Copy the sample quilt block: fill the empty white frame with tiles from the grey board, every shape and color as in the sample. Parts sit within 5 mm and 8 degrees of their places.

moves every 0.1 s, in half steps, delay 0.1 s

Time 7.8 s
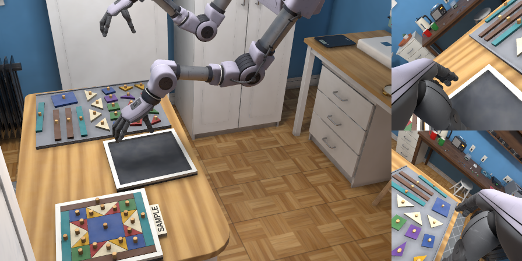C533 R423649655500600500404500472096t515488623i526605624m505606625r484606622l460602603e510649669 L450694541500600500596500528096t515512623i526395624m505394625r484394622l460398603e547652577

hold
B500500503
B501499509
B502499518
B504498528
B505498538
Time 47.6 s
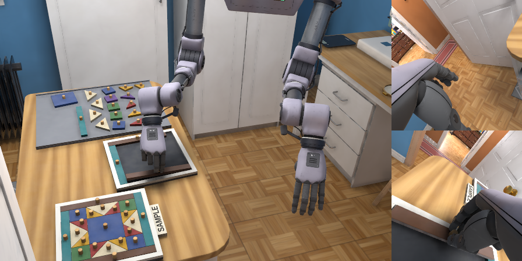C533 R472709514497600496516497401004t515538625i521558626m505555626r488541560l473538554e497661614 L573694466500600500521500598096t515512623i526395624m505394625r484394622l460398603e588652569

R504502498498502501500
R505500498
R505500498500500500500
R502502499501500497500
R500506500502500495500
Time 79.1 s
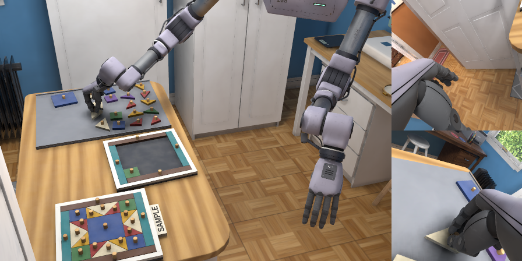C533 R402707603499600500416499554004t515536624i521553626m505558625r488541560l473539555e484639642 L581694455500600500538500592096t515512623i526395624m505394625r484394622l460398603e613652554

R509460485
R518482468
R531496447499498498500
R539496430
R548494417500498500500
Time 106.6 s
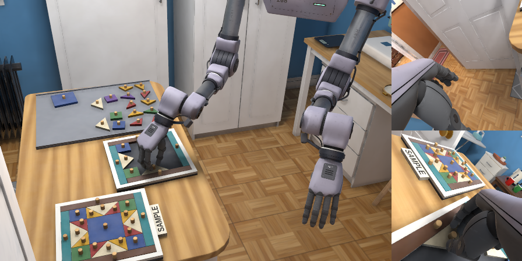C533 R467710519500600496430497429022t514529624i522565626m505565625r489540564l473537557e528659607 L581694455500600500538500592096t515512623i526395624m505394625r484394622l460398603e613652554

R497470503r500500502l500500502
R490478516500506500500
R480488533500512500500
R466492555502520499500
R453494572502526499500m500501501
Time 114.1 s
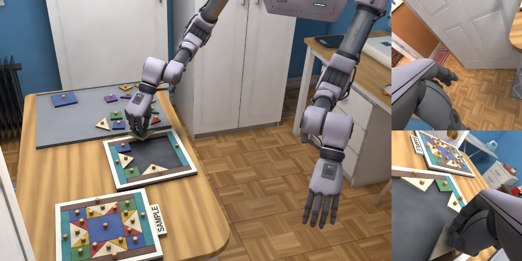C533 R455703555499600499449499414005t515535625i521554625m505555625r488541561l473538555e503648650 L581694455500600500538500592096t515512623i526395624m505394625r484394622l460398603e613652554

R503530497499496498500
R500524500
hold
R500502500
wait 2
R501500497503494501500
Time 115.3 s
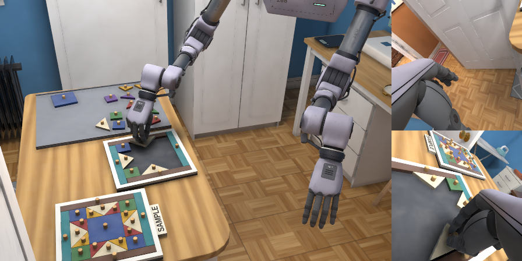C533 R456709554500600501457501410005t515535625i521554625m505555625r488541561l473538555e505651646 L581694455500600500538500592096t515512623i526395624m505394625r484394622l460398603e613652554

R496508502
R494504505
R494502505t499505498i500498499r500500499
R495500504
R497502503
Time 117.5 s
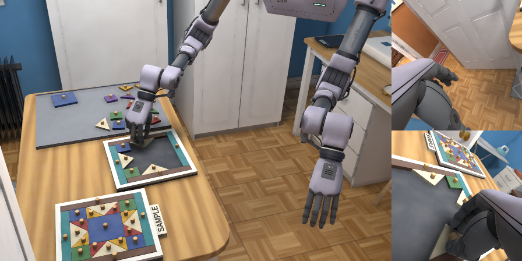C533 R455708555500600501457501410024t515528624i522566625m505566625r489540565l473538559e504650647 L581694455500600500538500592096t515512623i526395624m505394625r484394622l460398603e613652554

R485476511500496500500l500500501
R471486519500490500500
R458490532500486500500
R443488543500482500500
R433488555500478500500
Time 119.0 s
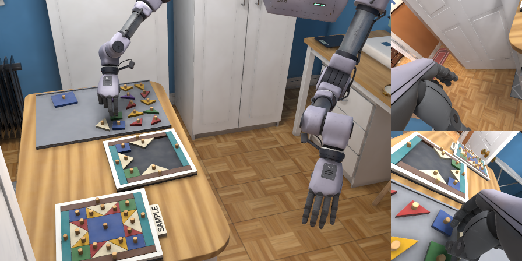C533 R424705595499600500506500400023t515528624i522566626m505566625r489540566l473538560e469606660 L581694455500600500538500592096t515512623i526395624m505394625r484394622l460398603e613652554

R493508538500488500500
R496504521
hold
hold
hold
R501516502502500499500t500502500i500498500m500498500
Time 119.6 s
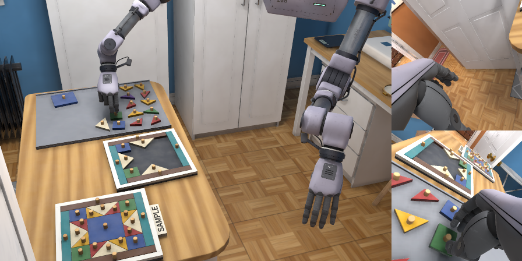C533 R422706602500600500513500401023t515528624i522566626m505566625r489540566l473538560e468606660 L581694455500600500538500592096t515512623i526395624m505394625r484394622l460398603e613652554

R501528502501498497500t500505500i499494500m500495500
R503530501t500505500m500495500
R500518500500500500500t500505500i499494500m500495500
Rt500504500i499494500m500495500
Rt500504500i499494500m500495500
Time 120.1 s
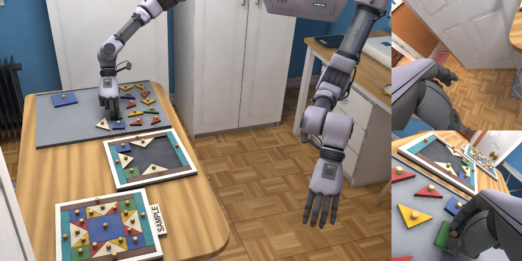C533 R422711602501600500513500401011t515534624i521559626m505560625r489540566l473538560e471614658 L581694455500600500538500592096t515512623i526395624m505394625r484394622l460398603e613652554

Rt500505500i499493500m500495500
Rt501500500i500498499m500494500
R500502500t500502499i500497498m500497499
Rt501507498i499494498r500500499l500500499
Rm500500499r500500497l500500498
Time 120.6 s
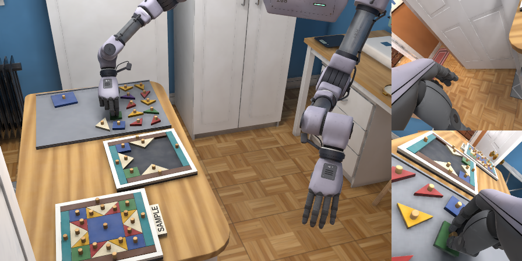C533 R422711602500600500513500401006t515534625i521555626m505554626r489540566l473538559e471614658 L581694455500600500538500592096t515512623i526395624m505394625r484394622l460398603e613652554

Rl500500497
Rr500500497
R500500500
R500490500r500501498l500501498
R500478500
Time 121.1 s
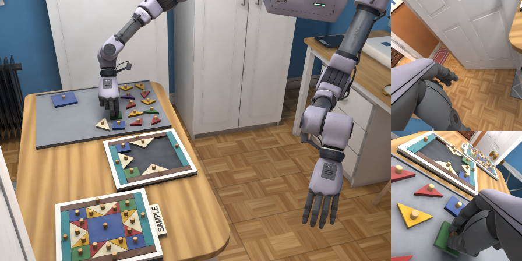C533 R422711602501600500513500401005t515535625i521555626m505554625r489540562l473538556e471614658 L581694455500600500538500592096t515512623i526395624m505394625r484394622l460398603e613652554

R498458501
R501448497
R510460489
R525482478500498500500
R544494462499496498500
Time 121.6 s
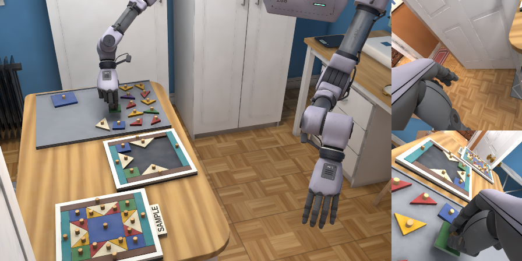C533 R423702601500600500513500401005t515535625i521555626m505555625r488541561l473539555e465598660 L580694455500600500538500592096t515512623i526395624m505394625r484394622l460398603e613652554

R555494451499496498500
R563492441499496498500
R570494436500496500500
R572496432500494500500
R576498430497494499500
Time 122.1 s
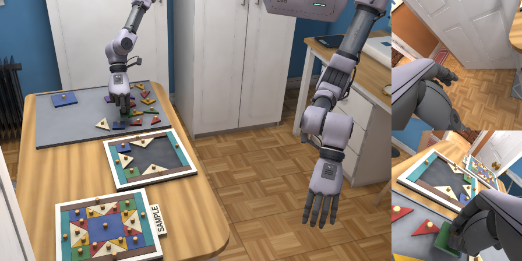C533 R437700589501600501517500401005t515535625i521555626m505555625r488541561l473539555e465597660 L581694455500600500538500592096t515512623i526395624m505394625r484394622l460398603e613652554

R574502431497496499500
R572504432498496501500
R573506429498496501500
R571508433498494501500
R566510437
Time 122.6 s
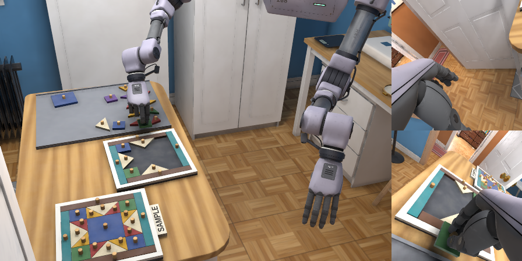C533 R458701570501600499522499402005t515535625i521555626m505555625r488541561l473539555e481624662 L581694455500600500538500592096t515512623i526395624m505394625r484394622l460398603e613652554

R561510442500496500500
R548508456
R534508467498496501500
R518520485
R506530495500500500500
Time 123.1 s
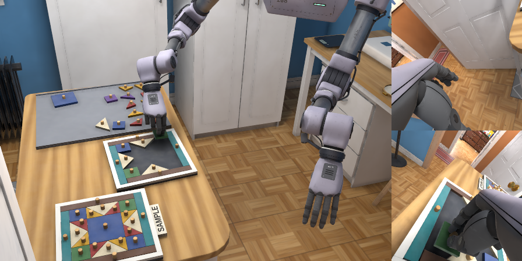C533 R471703559501600499525499403005t515535625i521555626m505555625r488541561l473539555e493640655 L581694455500600500538500592096t515512623i526395624m505394625r484394622l460398603e613652554

R502524499
hold
hold
hold
R500502500502496499500
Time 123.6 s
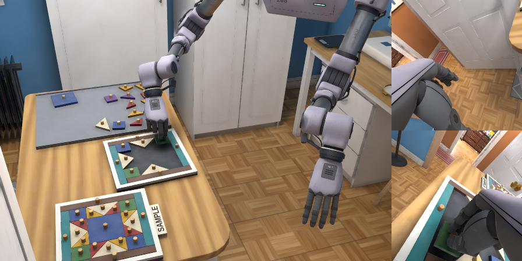C533 R472707558501600499525499403005t515535625i521555626m505555625r488541561l473539555e496643653 L581694455500600500538500592096t515512623i526395624m505394625r484394622l460398603e613652554

hold
R499506498502496499500
R500512500
R500514500
R501514502
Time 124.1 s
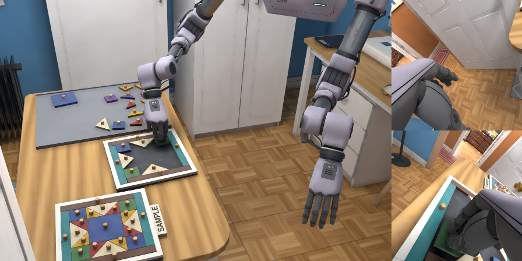C533 R472709558502600500527500404005t515535625i521555626m505555625r488541561l473539555e497644651 L581694455500600500538500592096t515512623i526395624m505394625r484394622l460398603e613652554

R501510506
R501504513
R502500514
R501500513
R501502506
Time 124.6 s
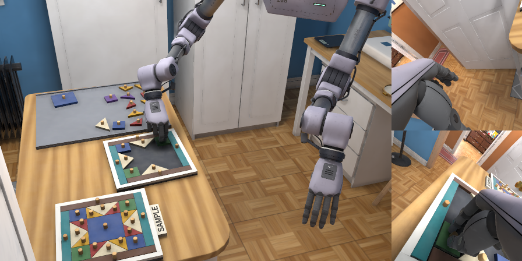C533 R472711560502600500527500404005t515535625i521555626m505555625r488541561l473539555e497643654 L581694455500600500538500592096t515512623i526395624m505394625r484394622l460398603e613652554

R501502502
hold
R501502502
hold
hold
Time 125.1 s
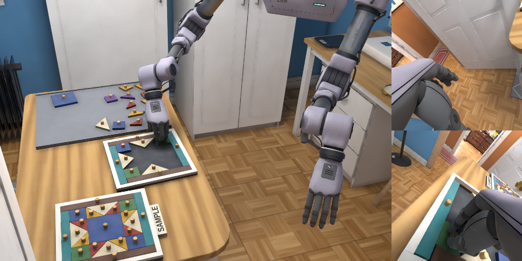C533 R472711561502600500527500404005t515535625i521555627m505555625r488541561l473539555e497643654 L581694455500600500538500592096t515512623i526395624m505394625r484394622l460398603e613652554

Rt500503499i500498499
Rt500499500i500499500m500499500
Ri500501500m500501500
Rt500499500
Rt500499500i500501500m500501500
Ri500501500m500501500
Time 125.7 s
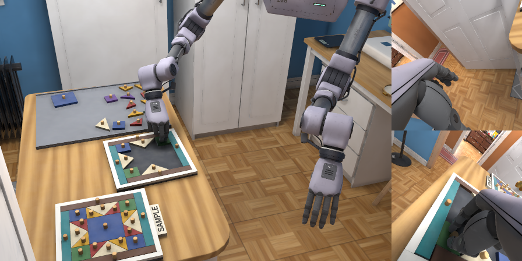C533 R472711561502600500527500404008t514534625i521557627m505557626r488541561l473539555e497643654 L581694455500600500538500592096t515512623i526395624m505394625r484394622l460398603e613652554

Rt500495500i501505500m500505500
R500496500t501493499i501512498m500509499r500499503l500499502
R499492498m500509499r500499504l500499503
R499484498i501505499m500505500r500499504l500499504
R500476500t500500501m500501500
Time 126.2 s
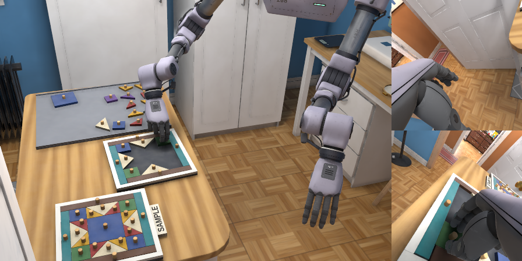C533 R472710561502600500527500404025t515527624i522568625m505567625r489540564l473537558e496643654 L581694455500600500538500592096t515512623i526395624m505394625r484394622l460398603e613652554

R497470503i500498500
R484476509500504500500t500501500m500499500r500500501
R466484517500508500500
R446486531500512500500
R429486541501514502500
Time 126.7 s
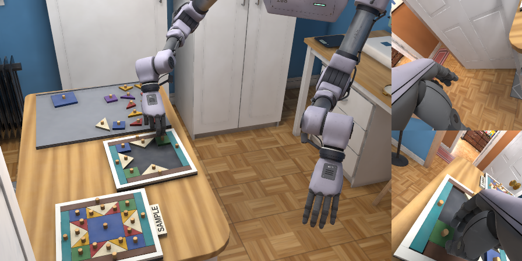C533 R468704563502600500524500403023t515528624i522566625m505566625r489540566l473537559e491637658 L581694455500600500538500592096t515512623i526395624m505394625r484394622l460398603e613652554

R415488549501516502500
R408492553500518500500
R404500554500520500500
R402508555501522502500
R413514550501520502500
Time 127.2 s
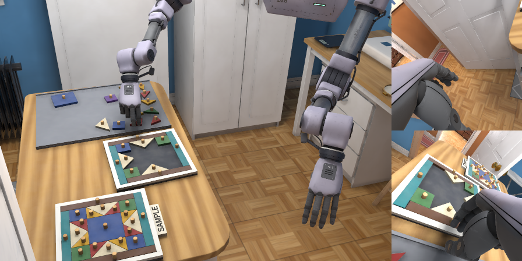C533 R442703577501600500506500400023t515528624i522566625m505566625r489540566l473537559e474615662 L581694455500600500538500592096t515512623i526395624m505394625r484394622l460398603e613652554

R420518547501516502500
R439514534498512501500
R455512527500508500500
R476506515501506502500
R494504505501502502500
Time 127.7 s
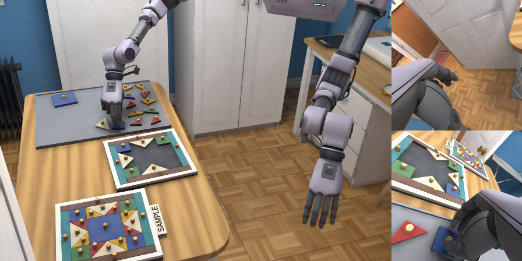C533 R428706585501600500496500400023t515528624i522566625m505566625r489540566l473537559e472614660 L581694455500600500538500592096t515512623i526395624m505394625r484394622l460398603e613652554

hold
hold
R497514499t500501500m500499500
R498526501t500504500i500496500m500495500
R500528500
